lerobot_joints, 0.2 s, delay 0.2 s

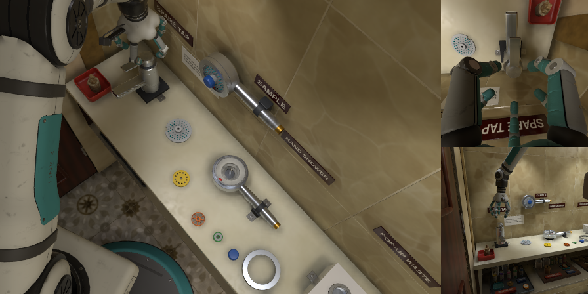R joints -16 49 84 0 38 5, 688 185 228, 14 4 -99, 97 20 15, 82, tips 0 -50 146, 47 -15 146, 29 40 146, -29 39 146, -46 -16 146. Torso joints 855. Camera 140 -204 1073, 39 8 -92, 41 -91 10
{"j1.pos": -16.3, "j2.pos": 49.0, "j3.pos": 83.9, "j4.pos": 0.1, "j5.pos": 38.5, "j6.pos": 4.8, "grip.pos": 52, "thumb_x.pos": 0.0, "thumb_y.pos": -49.5, "thumb_z.pos": 146.2, "index_x.pos": 46.9, "index_y.pos": -15.4, "index_z.pos": 146.0, "middle_x.pos": 28.7, "middle_y.pos": 39.6, "middle_z.pos": 146.4, "ring_x.pos": -29.1, "ring_y.pos": 39.5, "ring_z.pos": 146.2, "little_x.pos": -46.4, "little_y.pos": -15.5, "little_z.pos": 146.3, "t1.pos": 855.3}

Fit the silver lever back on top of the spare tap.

{"j1.pos": -16.2, "j2.pos": 37.2, "j3.pos": 104.4, "j4.pos": 1.2, "j5.pos": 14.6, "j6.pos": 3.8, "grip.pos": 53, "thumb_x.pos": 0.0, "thumb_y.pos": -49.4, "thumb_z.pos": 146.2, "index_x.pos": 47.8, "index_y.pos": -15.8, "index_z.pos": 146.0, "middle_x.pos": 28.5, "middle_y.pos": 39.5, "middle_z.pos": 146.2, "ring_x.pos": -29.1, "ring_y.pos": 39.7, "ring_z.pos": 146.1, "little_x.pos": -46.4, "little_y.pos": -15.5, "little_z.pos": 146.1, "t1.pos": 855.3}
